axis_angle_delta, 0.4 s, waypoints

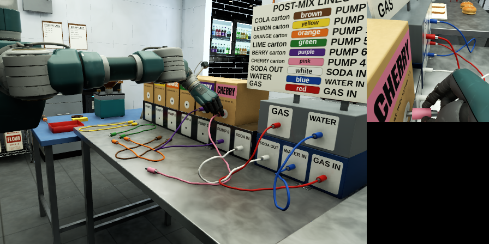R 730 -165 993, 53 -20 -82, -33 -94 1, 0, tips 9 38 123, 16 61 126, 6 45 63, -10 43 56, -22 42 51. Base. Camera -117 -800 1195, 69 68 -23, 71 -71 3

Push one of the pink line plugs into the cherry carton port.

position: 1.1 0.4 -0.1; rotation: 0.01 0.08 -1.00 3.0; thumb: 1.3 3.9 -2.2; index: 0.9 -4.5 -2.8; middle: 0.0 0.0 0.0; ring: 0.0 0.0 0.0; little: 0.0 0.0 0.0
base: 0.0 0.0 0.0
